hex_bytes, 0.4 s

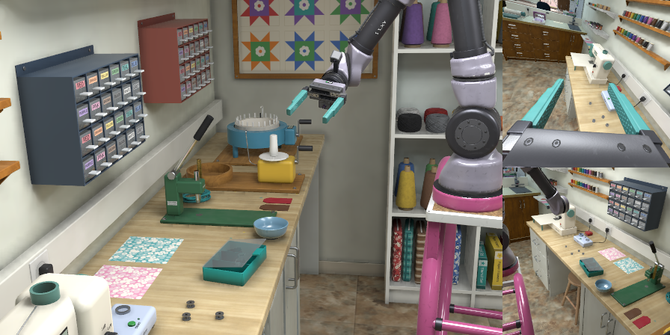R 124 324 1465, -48 29 -83, -88 -14 46, 80. Camera 801, -1 29 96, 100 3 0

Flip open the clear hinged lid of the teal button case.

5FE9FE94F739737A0AA4C
